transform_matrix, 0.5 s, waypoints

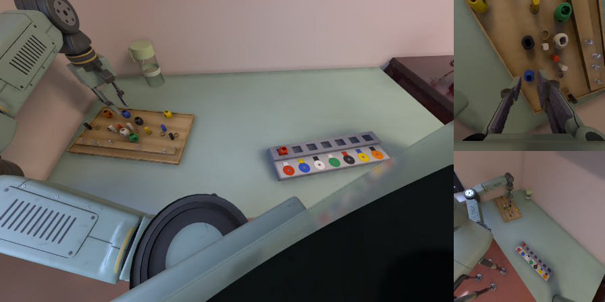R 766 114 72, 0 0 -100, -50 87 0, 31. Base. Head -27 57. Camera 218 -31 428, 48 -24 -84, -45 -89 0
matrix: -0.867 -0.498 -0.002 0.766 -0.498 0.867 -0.002 0.114 0.003 -0.001 -1.000 0.072; gripper: 0.031
base: 0.000 0.000 0.000
head: -0.469 0.998

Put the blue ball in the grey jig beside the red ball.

matrix: -0.835 -0.550 0.004 0.767 -0.550 0.835 0.000 0.114 -0.004 -0.002 -1.000 0.044
